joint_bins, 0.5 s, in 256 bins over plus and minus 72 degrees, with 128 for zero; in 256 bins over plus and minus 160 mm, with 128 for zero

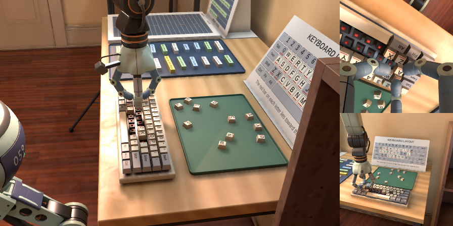R joints -15 16 131 -7 23 -72, 318 89 39, 0 -1 -100, -6 100 -1, 23, tips 0 -19 132, 17 10 133, -17 10 133. Torso joints 211. Base. Camera 325 -637 480, 8 83 -55, 100 -9 1

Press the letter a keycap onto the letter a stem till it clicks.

126 128 128 127 128 130 12 128 132 128 124 125 128 132 126 128 128 128 128 128
